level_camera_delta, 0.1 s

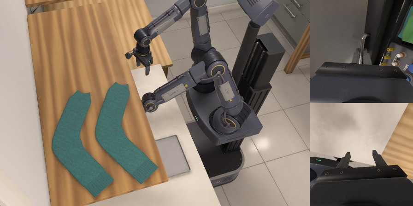R -24 1294 1127, 0 100 -1, -61 1 79, 69. L -181 1213 726, -87 40 -27, 38 91 13, 10. Base. Camera 1466, 3 82 57, 100 -3 0

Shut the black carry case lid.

R500500500 L506502501501499500497
